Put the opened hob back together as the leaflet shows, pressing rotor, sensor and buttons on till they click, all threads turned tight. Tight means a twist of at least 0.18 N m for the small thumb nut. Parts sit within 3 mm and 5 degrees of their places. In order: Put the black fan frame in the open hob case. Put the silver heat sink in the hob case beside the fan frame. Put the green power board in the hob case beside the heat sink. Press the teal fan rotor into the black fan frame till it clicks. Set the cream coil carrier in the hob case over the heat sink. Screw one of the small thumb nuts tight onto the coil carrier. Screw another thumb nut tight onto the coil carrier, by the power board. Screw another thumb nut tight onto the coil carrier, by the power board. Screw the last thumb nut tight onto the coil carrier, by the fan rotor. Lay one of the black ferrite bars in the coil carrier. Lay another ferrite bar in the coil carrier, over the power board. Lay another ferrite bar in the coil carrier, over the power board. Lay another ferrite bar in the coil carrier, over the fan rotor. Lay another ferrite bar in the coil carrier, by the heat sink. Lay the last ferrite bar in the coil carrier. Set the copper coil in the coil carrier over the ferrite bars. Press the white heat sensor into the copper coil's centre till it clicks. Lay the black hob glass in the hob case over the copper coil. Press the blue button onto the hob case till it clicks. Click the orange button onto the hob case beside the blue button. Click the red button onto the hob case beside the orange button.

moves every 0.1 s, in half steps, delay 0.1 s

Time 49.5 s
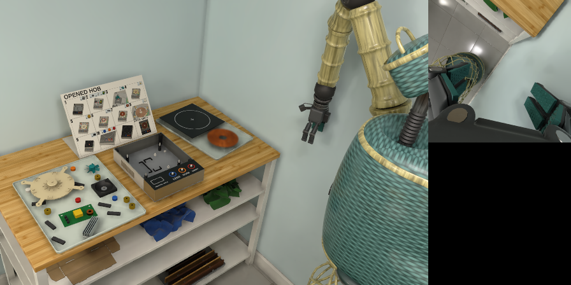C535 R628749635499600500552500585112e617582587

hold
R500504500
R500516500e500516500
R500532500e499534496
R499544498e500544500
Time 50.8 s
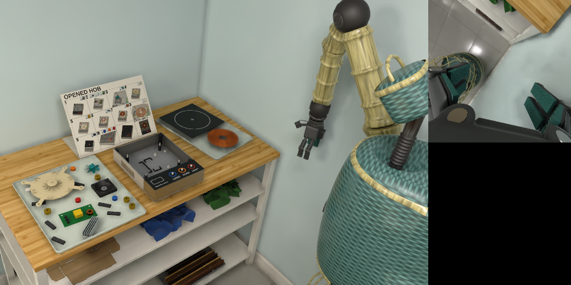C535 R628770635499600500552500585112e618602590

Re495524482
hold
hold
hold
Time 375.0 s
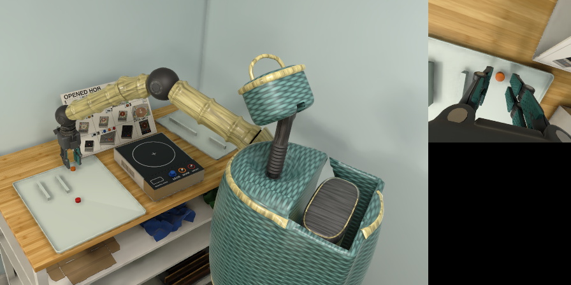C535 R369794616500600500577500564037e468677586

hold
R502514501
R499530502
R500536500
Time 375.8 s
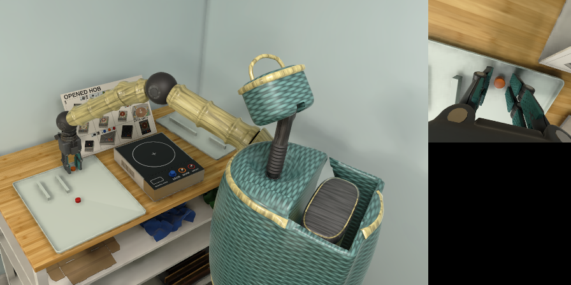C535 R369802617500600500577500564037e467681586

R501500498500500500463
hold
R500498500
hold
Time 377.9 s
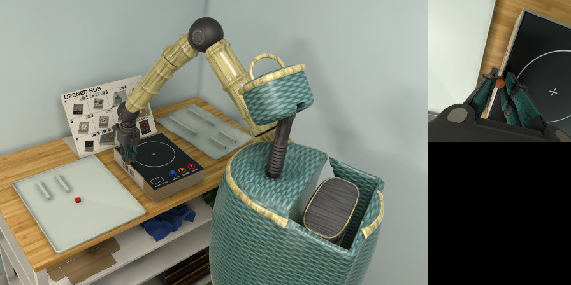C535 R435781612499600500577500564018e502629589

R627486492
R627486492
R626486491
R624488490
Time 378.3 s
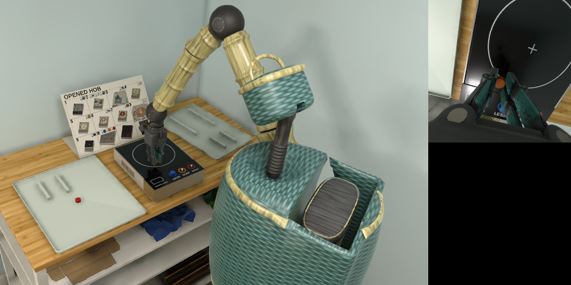C535 R463778611499600500577500564018e518618589

R614492492
R599498495
R566506496
R537516497
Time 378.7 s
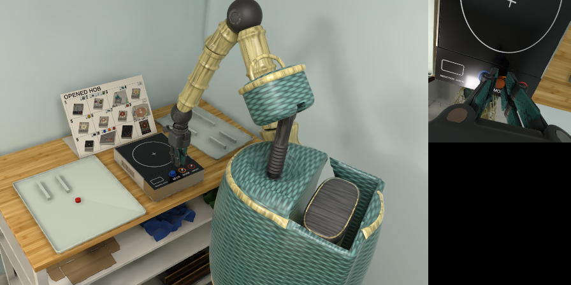C535 R486777609499600500577500564018e531611589

R513518500
R503518500
hold
hold
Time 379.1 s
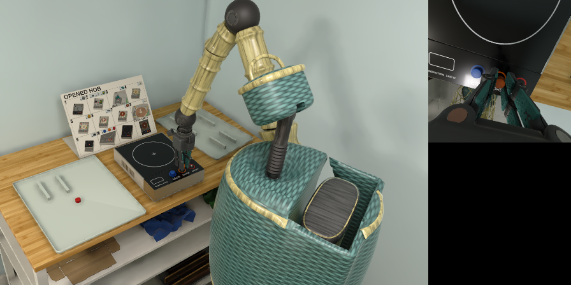C535 R489781609500600500577500564018e530612590

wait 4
R500500500
hold
hold
R501510498
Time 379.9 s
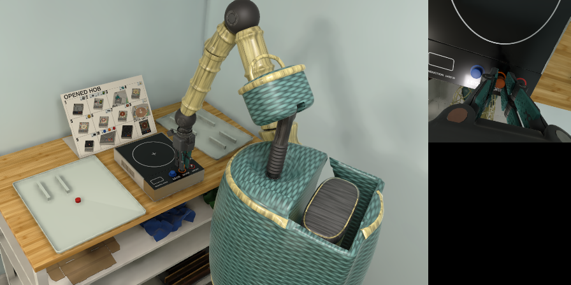C535 R489781609500600500577500564018e530612590

R503520497
R501520498
R498514499
R500512500
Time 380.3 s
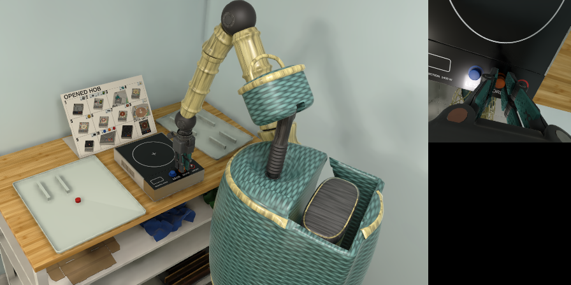C535 R489784609500600500577500564018e527614591

hold
hold
R500510500
R500520500
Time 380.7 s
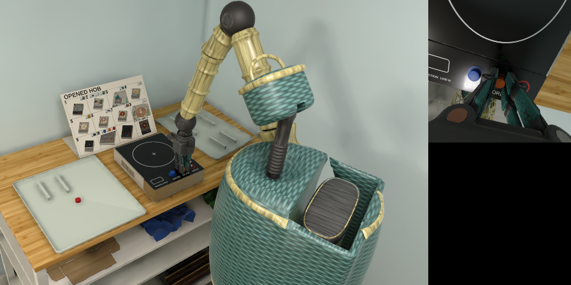C535 R489785609500600500577500564018e526615591

R500528500
R500536500
hold
R502532501
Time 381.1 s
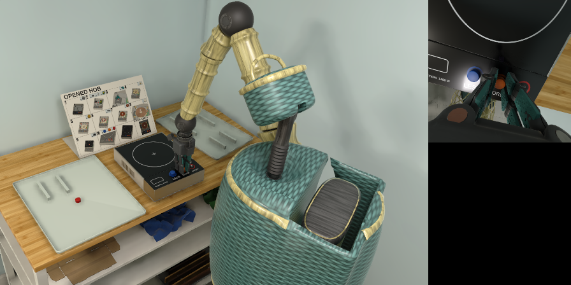C535 R489786609500600500577500564018e525615591

R497502503
hold
hold
hold
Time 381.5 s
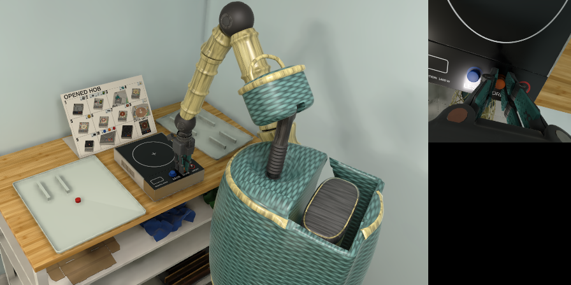C535 R489786609500600500577500564018e526615591

hold
R499500502
hold
R499498502
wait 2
R499498502502500501514
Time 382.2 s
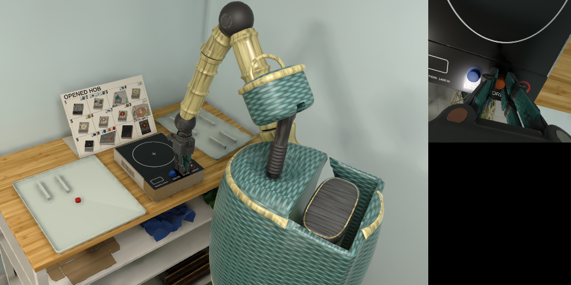C535 R489786609500600500577500564018e526615591

hold
R499500502
hold
hold
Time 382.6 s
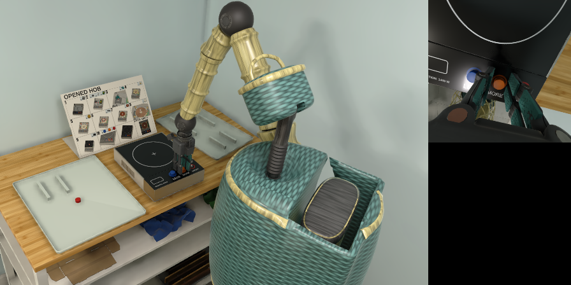C535 R489785609500600501577500564032e525615591

hold
R498496499
R498492499
hold
R501496498
hold
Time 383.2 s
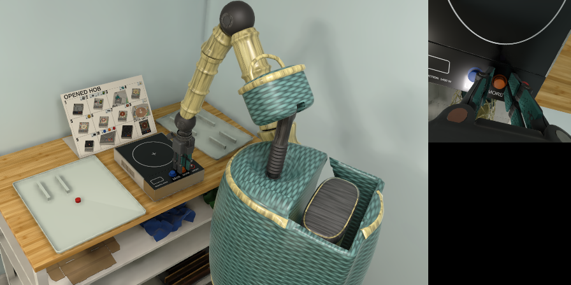C535 R489784609500600501577500564032e526614591

R500500500
hold
hold
R500500500500500500468
hold
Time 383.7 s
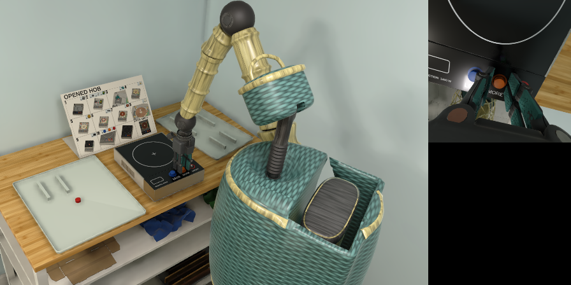C535 R489784609500600501577500564032e526614591

hold
hold
hold
hold
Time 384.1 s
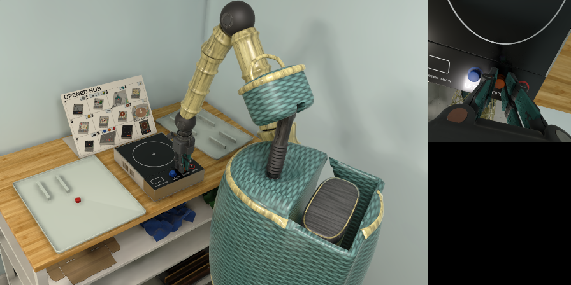C535 R489784609500600501577500563019e526614591

R500498500
R500496500
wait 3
R500496500501500498510
R500496500501500498507
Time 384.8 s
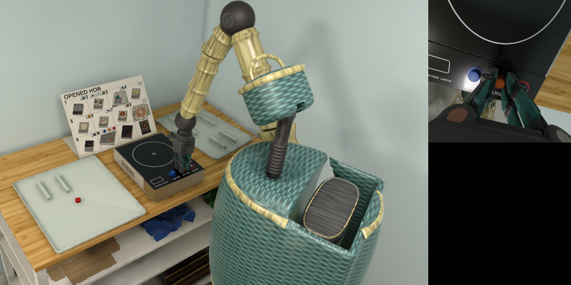C535 R489784609499600500577500564019e527614591

hold
hold
hold
hold
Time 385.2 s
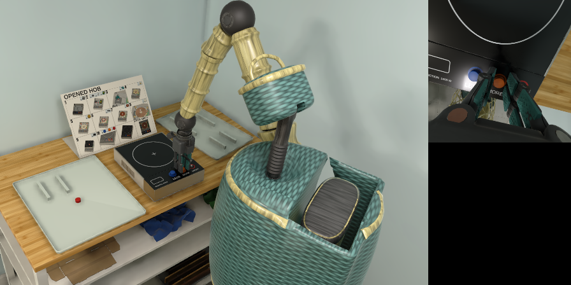C535 R489784609500600501577499563026e526614590

R500478497
R497456497
R482446490
R462450483500498500511
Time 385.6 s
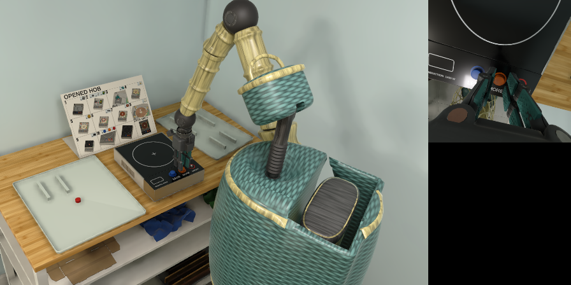C535 R489781609500600501577499563026e530611588

R427476472
R399504462
R387520457
R387522454
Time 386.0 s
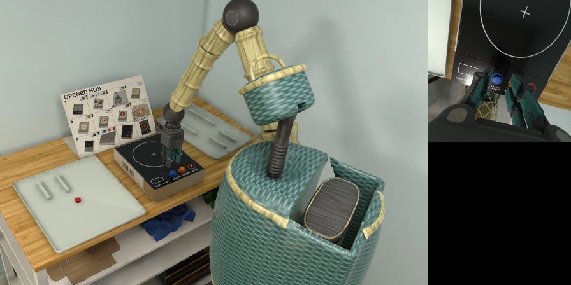C535 R474774603500600501577499564037e525610581

R387520454499502502500
R387520454e429540485
R384524454e430542483
R386524456e428544473
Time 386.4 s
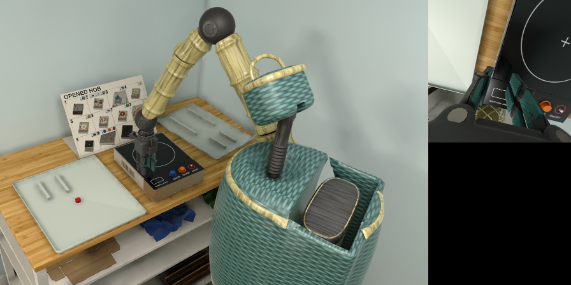C535 R449778593501600501577499564037e508618576

R385524453
R385522453
R384522454
R386522456
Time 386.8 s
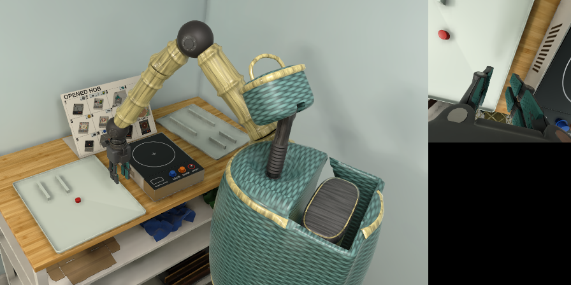C535 R424783583501600501577499564037e492628568

R386524456
R387524454
R400524460
R419524468
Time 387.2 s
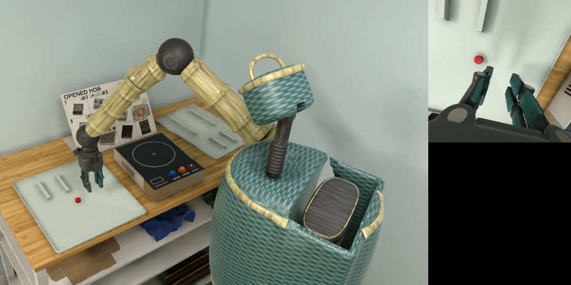C535 R399788573501600500577499564037e477641561

R452524483
R480524493
R494516500
hold
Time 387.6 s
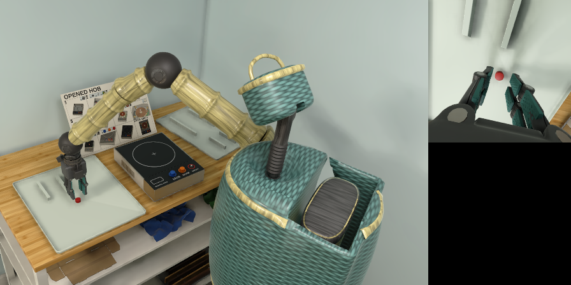C535 R387794568501600500577499564037e470650557

hold
hold
hold
R502516501
R503532500
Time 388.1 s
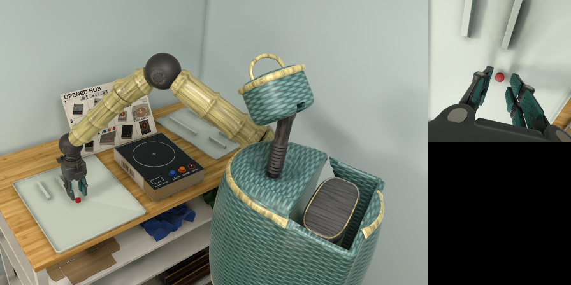C535 R387794568500600500577500564037e470651557

R501536498e491522514
R500530500e493520515
R500516500499500502500e495512506
R501506498
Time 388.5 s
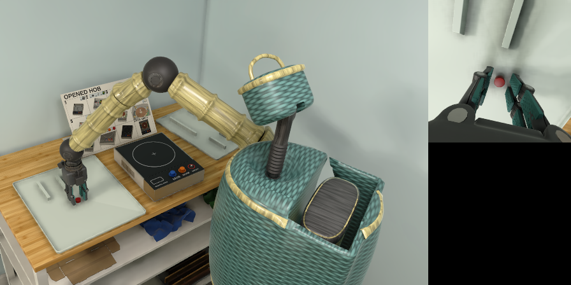C535 R387801568500600500577500564037e468655560

R501500498
R500500500500500500463
R500500500
hold
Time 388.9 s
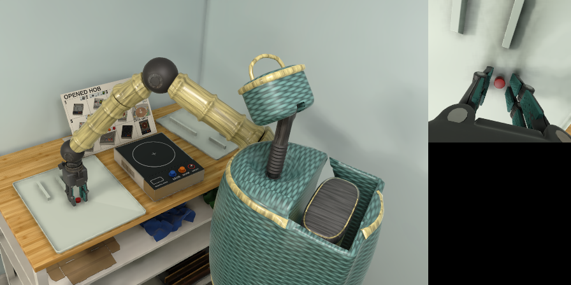C535 R387802568500600500577501564032e468656560

hold
hold
hold
R502478501
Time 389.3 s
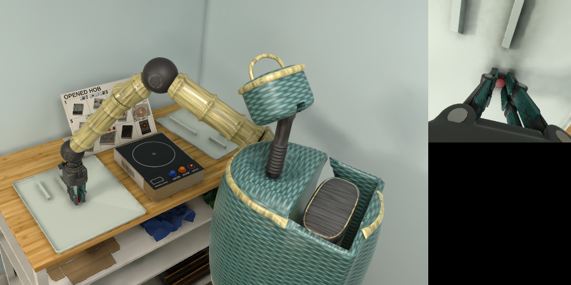C535 R387802568500600500577501564018e468656560

R510454503
R535436514
R565432526
R591446541
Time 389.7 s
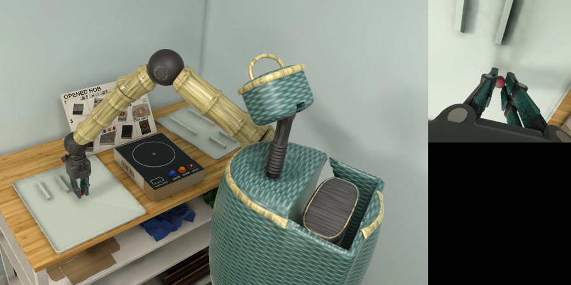C535 R392792570499600500577501564018e472648560

R609468548
R615480550500500497500
R616484551
R618486550
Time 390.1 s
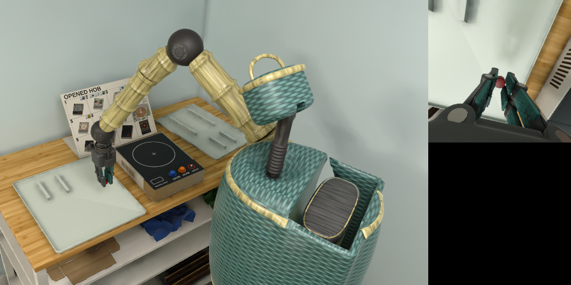C535 R413785579499600500577501564018e486633566

R619486551
R619486551e568460544
R619486551
R619486551
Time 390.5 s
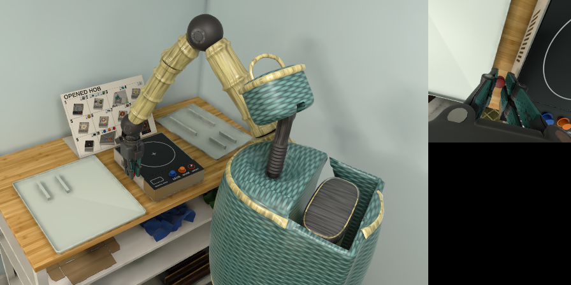C535 R442782592499600500577501564018e501623575

R618486550
R616486551
R616486551
R616486551
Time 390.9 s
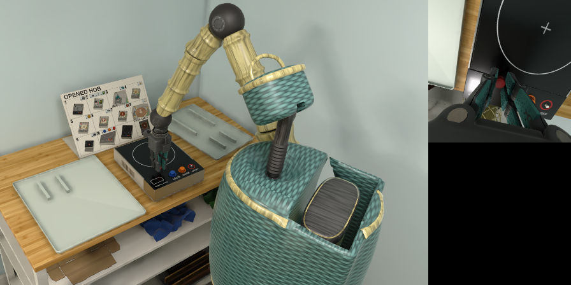C535 R465779602499600500577501564018e517615584

R613488549
R606492545
R593498539
R562506529
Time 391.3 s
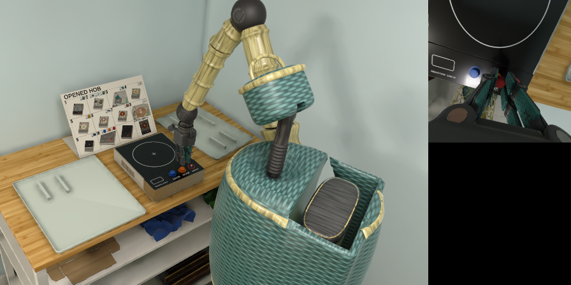C535 R492777613499600500577501564018e535610591

R535516517
R515518507
R503516503
R500510500
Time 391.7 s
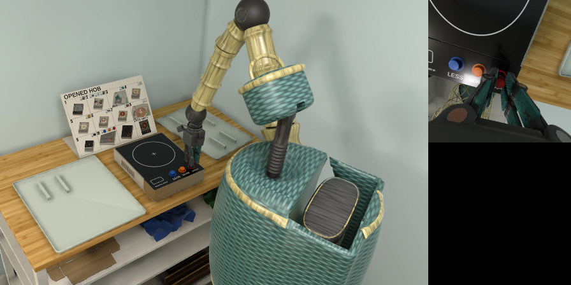C535 R499780617500600500577500564018e538611594

hold
hold
hold
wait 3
R498510499
